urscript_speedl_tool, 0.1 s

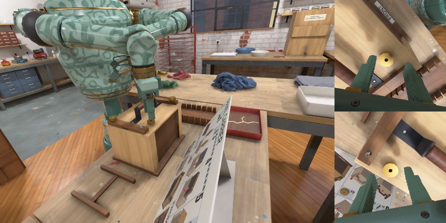R -76 237 462, -1 100 1, -35 -1 94, 44. L -128 234 640, 1 100 -1, -11 1 99, 44. Base. Camera 457, -3 46 89, 100 7 0

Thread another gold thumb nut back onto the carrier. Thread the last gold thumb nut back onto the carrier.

speedl(in_tool([-0.003, -0.004, 0.036, -0.03, 0.02, -0.82]), a=5) # right
rq_move(153) # right
speedl(in_tool([-0.014, -0.020, 0.036, -0.01, -0.02, -0.82]), a=5) # left
rq_move(153) # left
set_base([0.000, 0.000, 0.00])
